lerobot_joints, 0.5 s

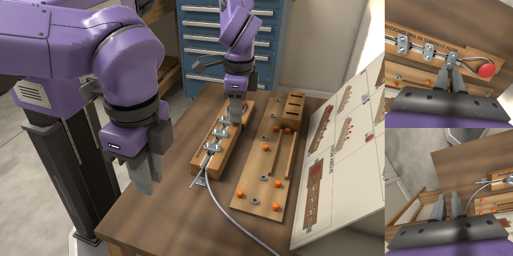R joints 160 54 25 122 -34 -87 68, 417 -277 143, 0 0 -100, 1 100 0, 18. L joints 129 15 48 103 -36 -68 93, 457 50 63, 0 1 -100, -18 98 1, 12. Torso joints 707. Base. Camera 623 -520 472, -36 71 -60, 91 42 -5
{"right_j1.pos": 159.8, "right_j2.pos": 53.5, "right_j3.pos": 24.7, "right_j4.pos": 121.5, "right_j5.pos": -34.5, "right_j6.pos": -87.2, "right_j7.pos": 67.5, "right_grip.pos": 19, "left_j1.pos": 128.5, "left_j2.pos": 15.0, "left_j3.pos": 48.0, "left_j4.pos": 103.4, "left_j5.pos": -35.9, "left_j6.pos": -68.4, "left_j7.pos": 93.1, "left_grip.pos": 13, "t1.pos": 706.9, "forward.pos": 0.0, "left.pos": 0.0, "turn_left.pos": 0.0}

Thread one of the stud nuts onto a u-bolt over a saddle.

{"right_j1.pos": 159.8, "right_j2.pos": 53.4, "right_j3.pos": 24.8, "right_j4.pos": 121.4, "right_j5.pos": -34.4, "right_j6.pos": -87.3, "right_j7.pos": 67.5, "right_grip.pos": 19, "left_j1.pos": 117.0, "left_j2.pos": 21.2, "left_j3.pos": 60.9, "left_j4.pos": 103.2, "left_j5.pos": -45.4, "left_j6.pos": -80.2, "left_j7.pos": 38.7, "left_grip.pos": 0, "t1.pos": 706.5, "forward.pos": 0.0, "left.pos": 0.0, "turn_left.pos": 0.0}
